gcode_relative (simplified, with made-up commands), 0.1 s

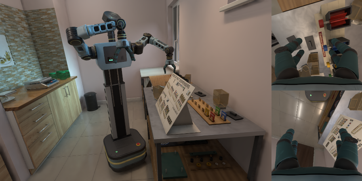R 411 -18 403, 0 0 -100, 0 100 0, 112, tips 19 -66 131, 19 66 131, -19 66 131, -19 -66 131. L 114 556 197, -10 7 -99, 58 82 0, 74, tips 19 45 131, 19 -45 131, -19 -45 131, -19 44 131. Base. Camera 1361 -313 494, -89 34 -30, 38 92 -9

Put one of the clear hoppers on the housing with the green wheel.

T2 G91 G1 X2.6 Y24.5 Z3.0 A0.5 B0.6 C-1.5 S73.8
